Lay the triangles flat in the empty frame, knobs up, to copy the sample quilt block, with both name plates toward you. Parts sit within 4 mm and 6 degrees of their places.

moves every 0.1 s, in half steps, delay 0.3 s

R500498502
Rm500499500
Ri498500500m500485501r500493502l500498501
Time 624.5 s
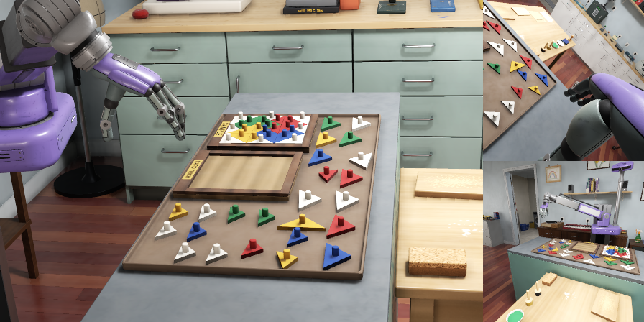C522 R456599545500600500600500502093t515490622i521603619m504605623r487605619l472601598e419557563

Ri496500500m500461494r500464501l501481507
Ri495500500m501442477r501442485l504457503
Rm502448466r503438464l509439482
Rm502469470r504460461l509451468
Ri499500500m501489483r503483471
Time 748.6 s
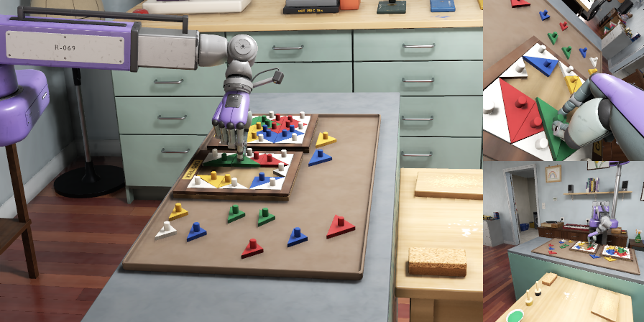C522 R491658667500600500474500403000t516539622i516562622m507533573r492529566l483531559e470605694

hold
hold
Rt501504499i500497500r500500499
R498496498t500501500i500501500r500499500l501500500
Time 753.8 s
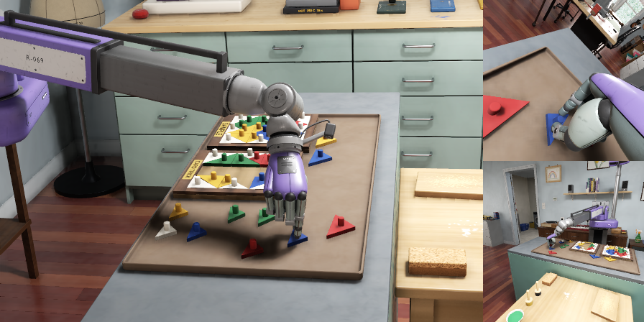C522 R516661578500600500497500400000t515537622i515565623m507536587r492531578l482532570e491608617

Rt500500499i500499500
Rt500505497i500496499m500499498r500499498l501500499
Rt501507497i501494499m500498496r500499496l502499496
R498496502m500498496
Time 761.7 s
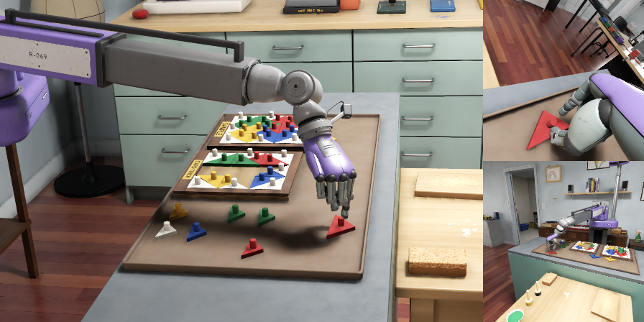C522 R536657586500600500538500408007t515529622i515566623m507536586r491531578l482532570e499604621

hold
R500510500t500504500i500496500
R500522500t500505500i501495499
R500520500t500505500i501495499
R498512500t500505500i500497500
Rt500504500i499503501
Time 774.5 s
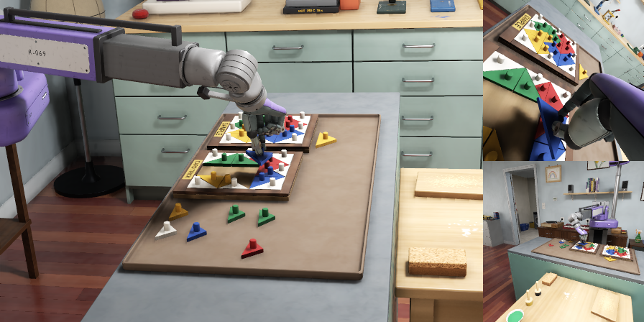C522 R498649646502600500536499593000t515539622i516561622m507533573r492529566l483531558e468597630

R487536491
R494526497
R498508500500500500500
hold
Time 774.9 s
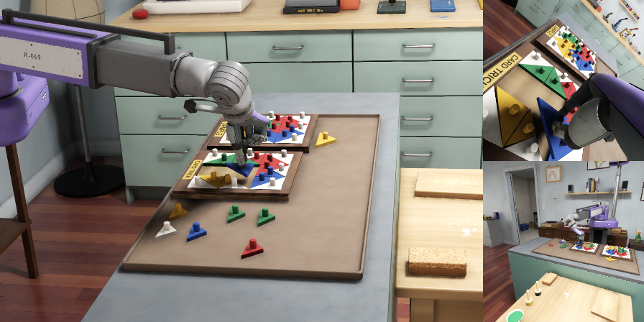C522 R492654642500600500525500597000t515539622i516561622m507533573r492529566l483531558e466601626

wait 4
R500498502
hold
hold
hold
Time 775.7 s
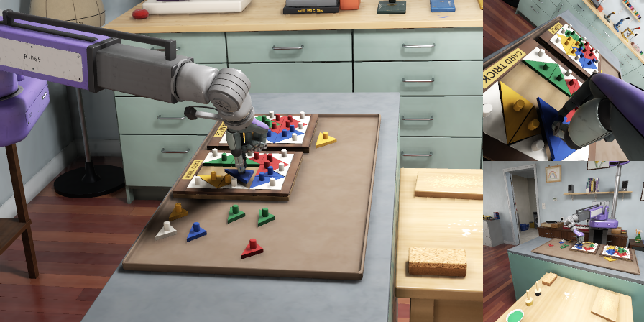C522 R492655642500600500525500597000t515539622i516561622m507533573r492529566l483531558e466602626

R498500500500498500500
R498502498500496500500
R498506498
R498510500
R498510500
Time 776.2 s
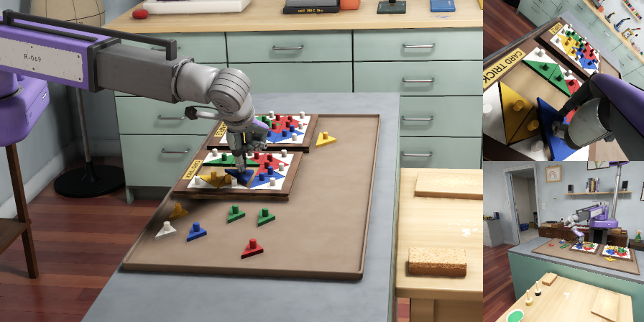C522 R492655642500600500523500597000t515539622i516561622m507533573r492529566l483531558e467603626

R500508498
R501504492500498500500
R499502486500494500500
R499502488
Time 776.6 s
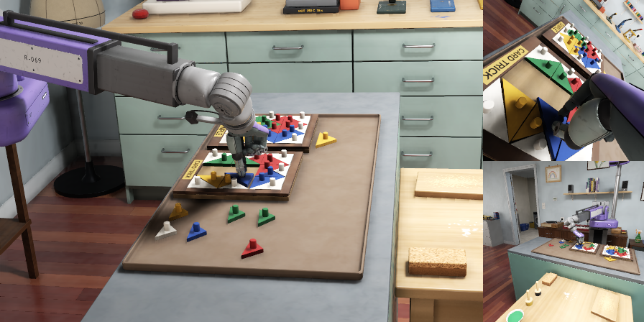C522 R492658642500600500523500597000t515539622i516561622m507533573r492529566l483531558e467605625

hold
R498500500
hold
hold
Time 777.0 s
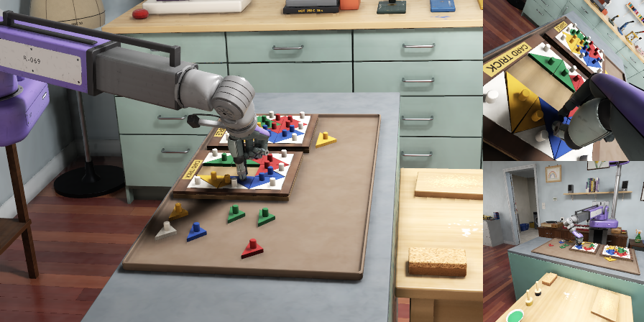C522 R492658640500600500520500598000t515539622i516561622m507533573r492529566l483531558e468605623

Rt500504499i500497500r500500499
R500498500t501500500i500501500r500500501
Rt500499500r499500500
Rr500500499
Rt500499500i500501500r500500499
R498498500t500499500
R498496500t500498500i500502500
R498490500
R498476502t500496500i500503500m500500505r500500503l500501504
R498464498t500494500i500504500m500500507l500500505
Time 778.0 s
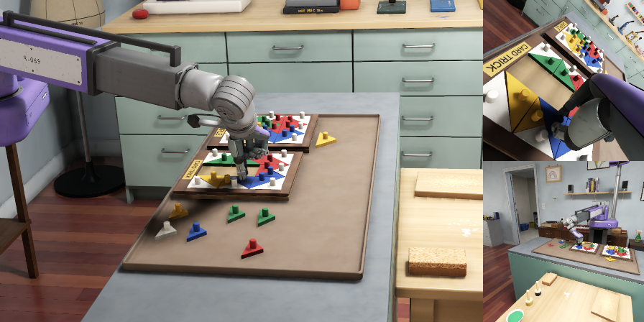C522 R492658640500600500520500598000t515536622i516563622m507533572r492529567l483531558e468605623

R500466480500504500500i499503500m500501505r499502506
R500476454500508500500m500500506r499502506l500500506
R501488424500510500500m500501505l500500505
R501496402500514500500t500499500i500499500m500501505r500501503l500500504
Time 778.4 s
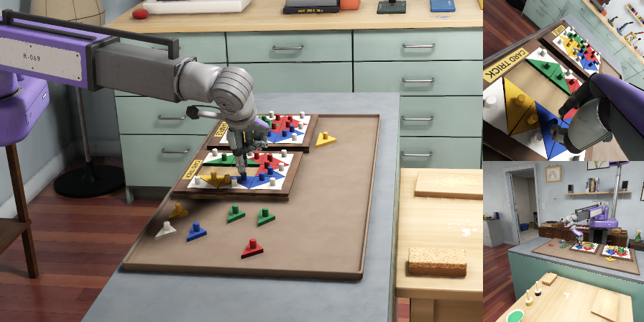C522 R492652638500600500521500598004t515531622i516567623m507533578r492529571l483531562e468600622

R501498384500516500500r500501503l500501502
R502498376500518500500m500501502l500501502
R502500374498518500500m500501502l500501502
R502500372498518500500m500501502l500501503
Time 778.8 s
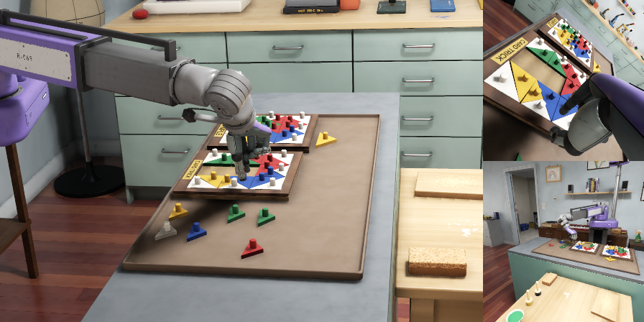C522 R493651618500600501531499595006t515529622i515567623m507534584r491531577l482531567e467599605

R502498372498518500500m500501502
R502500378498518500500m500502501
R503508388498518500500
R501516408500514500500
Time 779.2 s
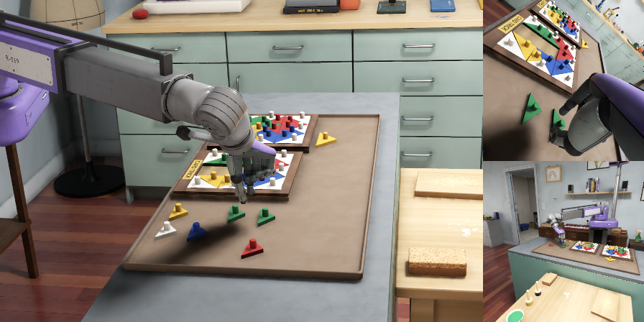C522 R494651591500600501543500590007t515529622i515566623m507535586r491531578l482532570e467599581

R500522436500510500500
R500524460498506500500
R500516482
hold
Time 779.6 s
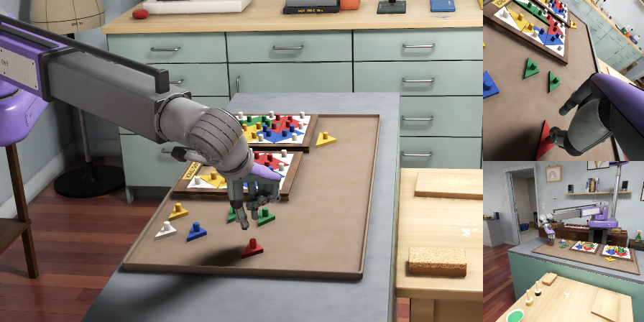C522 R495654571500600501552499585008t515529622i515566623m507537586r491532579l482532570e467602563

hold
hold
hold
hold
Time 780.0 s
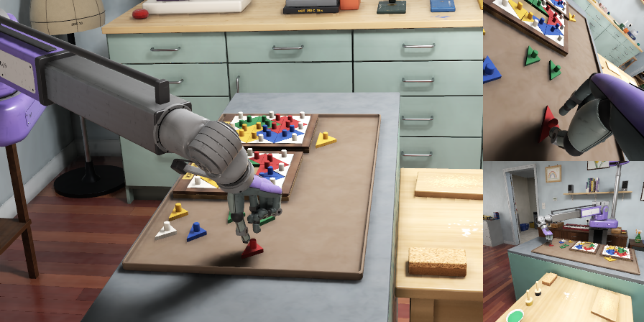C522 R495657568500600500553500585008t515529622i515566623m507537586r491532579l482532570e467604561

hold
R500498502
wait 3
R498510502t500504500
R500520502t500505500i500499500
R500520502t500505500
R500512502t500505500
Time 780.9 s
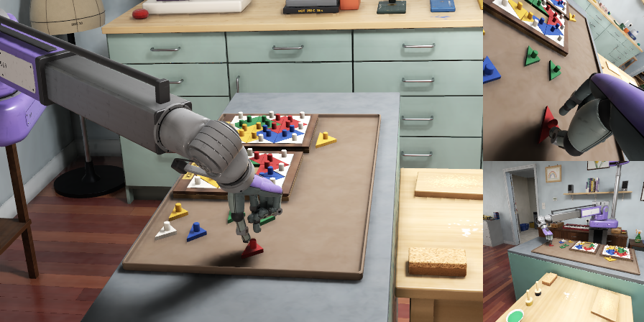C522 R495657568500600500553500585008t515529622i515566623m507537586r491532579l482532570e467605561

R498504500t500504500i500498500
R498500500t500504500
Rt500504500
Rt500504500i501496500
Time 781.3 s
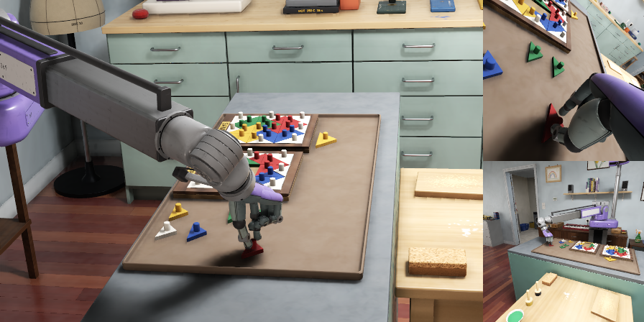C522 R495661569500600500553500585001t515535622i515566623m507537586r491532579l482532570e467608561

R500500502t500504500i501495499
Rt500500499i500499500
Rt500505497i500496499m500499499r500499498l500500499
Rt501509496i501493499m500498496r500499496l501499497
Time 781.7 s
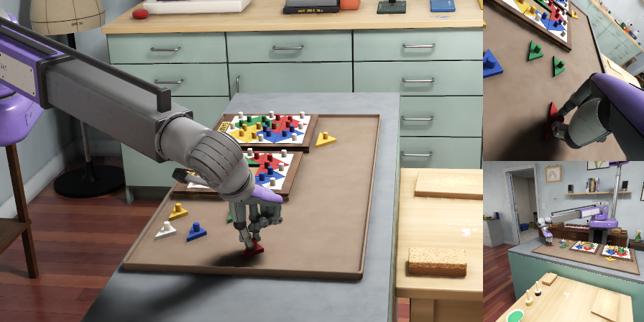C522 R495661569500600500553500585000t515539623i516563622m507537586r491532579l482532570e467608561

Rt501508497m500498496l502499496
Rm500498496r500499496l502499496
R498496502m500498496r500499496l501499496
R498486502m500498496r500499496l501499496
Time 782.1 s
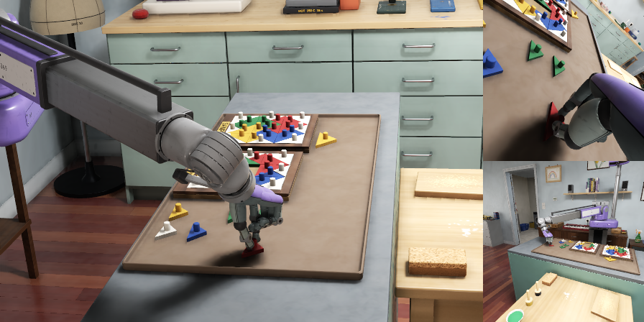C522 R495661569500600500553500585000t515539622i516562622m507536585r491531577l482531568e467608561

R498474502500502498500m500499496r500499496l501500497
R499458506500506498500m500499496r500499496l501500498
R499450512500512500500m500499496r500499496l500501498
R499452528500526500500m500499496r500499496
